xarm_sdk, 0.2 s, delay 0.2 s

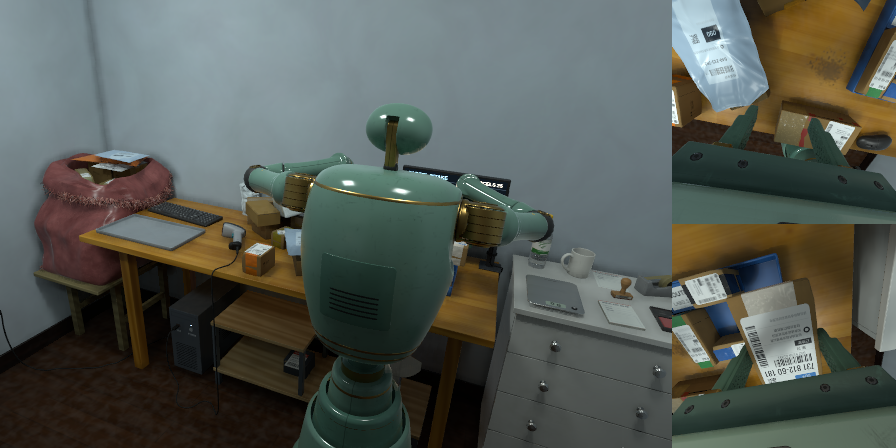R 527 -173 179, -1 0 -100, 1 -100 0, 80. L 408 251 217, 1 0 -100, 1 -100 0, 67. Base. Camera -972 -243 786, 87 32 -37, 36 -93 6
right.set_servo_cartesian([526.6, -173.3, 179.5, -179.8, 0.4, 0.4])
right.set_gripper_position(622)
left.set_servo_cartesian([408.1, 251.0, 217.3, -179.8, -0.8, 0.4])
left.set_gripper_position(520)
base.move(0.0, 0.0, 0.0)

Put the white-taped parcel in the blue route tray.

right.set_servo_cartesian([528.8, -171.6, 179.1, -179.7, 0.0, 0.1])
right.set_gripper_position(505)
left.set_servo_cartesian([396.0, 272.3, 224.8, -179.6, -0.3, 0.4])
base.move(0.1, 0.0, 0.0)
